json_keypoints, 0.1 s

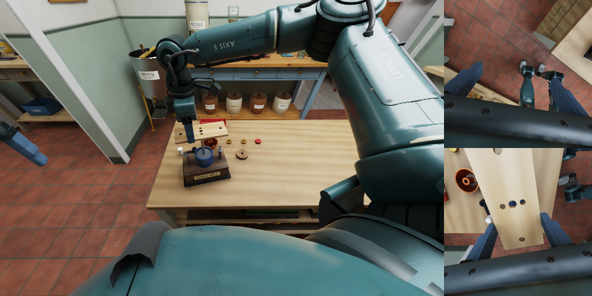R 475 -79 234, 0 0 -100, -99 16 0, 71. L 421 292 300, 0 0 -100, 0 -100 0, 110. Base. Head -23 46. Camera 104 -31 527, 64 -27 -72, -39 -92 0
{"right": {"points": [475.8, -78.9, 353.8, 520.3, -86.0, 233.6, 430.4, -71.6, 233.9]}, "left": {"points": [421.0, 291.9, 419.7, 421.1, 227.0, 299.6, 420.9, 357.0, 299.7]}, "base": [0.0, 0.0, 0.000], "head": [-0.398, 0.799]}

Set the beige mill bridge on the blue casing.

{"right": {"points": [479.2, -79.7, 336.7, 519.0, -86.1, 216.7, 439.5, -73.3, 216.7]}, "left": {"points": [420.8, 292.0, 419.7, 420.9, 227.0, 299.7, 420.7, 357.0, 299.7]}, "base": [-0.1, 0.0, 0.000], "head": [-0.397, 0.798]}
